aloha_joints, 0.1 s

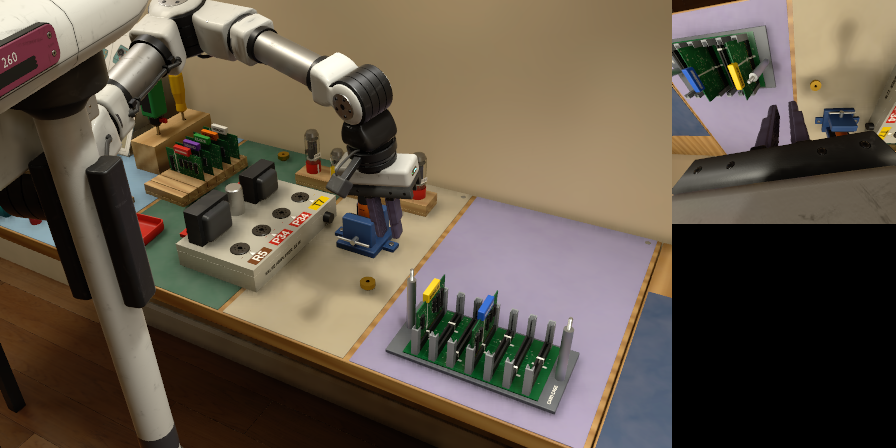R joints -1 104 89 122 86 79 66, 460 -389 161, 9 -15 -99, 14 98 -13, 15. Torso joints 645. Base. Camera -398 -576 751, 80 25 -55, 27 -96 -4
[-0.018, 1.822, 1.555, 2.123, 1.502, 1.372, 1.155, 0.13, 0.645, 0.000, 0.000, 0.000]

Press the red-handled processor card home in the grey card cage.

[-0.274, 1.822, 1.516, 2.328, 1.670, 1.313, 1.035, 0.13, 0.647, 0.000, 0.000, 0.000]
